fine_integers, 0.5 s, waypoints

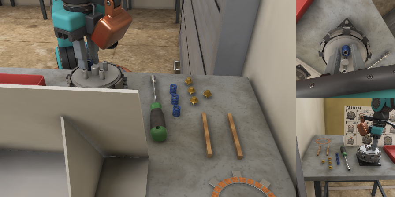R 540 166 96, 0 0 -100, -83 56 0, 24. Camera 1064 285 391, -79 2 -61, 3 100 0
53977,16617,9606,14671,-27773,29,2406

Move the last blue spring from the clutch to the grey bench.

53948,16628,9970,14677,-27784,30,6
